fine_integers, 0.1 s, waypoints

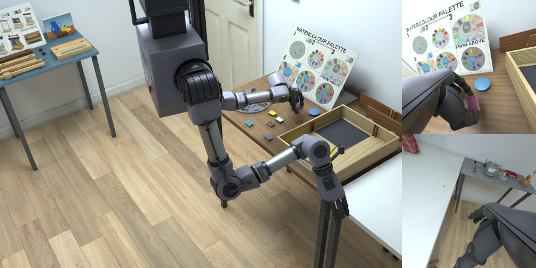R 439 -401 129, 25 23 -94, -1 -97 -24, 96, tips 15 -12 123, 26 105 124, 5 106 125, -16 106 122, -40 102 103. L 606 238 58, 18 -20 -96, -73 -69 1, 19, tips 15 -22 124, 22 -68 125, 5 -44 65, -12 -41 58, -27 -38 53. Base. Camera -222 -1359 1307, 17 77 -61, 96 -28 -8
43938,-40088,12865,-28779,665,-3658,9600,1506,-1207,12306,2593,10550,12441,500,10640,12530,-1611,10626,12172,-3973,10207,10315,60631,23848,5771,27549,-11871,3738,1887,1460,-2189,12388,2234,-6790,12545,500,-4360,6482,-1159,-4134,5812,-2735,-3846,5290,0,0,0

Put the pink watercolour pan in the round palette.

43905,-40078,12912,-28787,669,-3656,9600,1499,-1201,12307,2591,10539,12445,500,10631,12533,-1610,10615,12175,-3972,10200,10320,55251,28717,6015,29511,-7315,3927,484,1581,-2766,12350,2136,-6018,12355,500,-4410,6446,-1143,-4044,5844,-2710,-3802,5348,69,-48,9
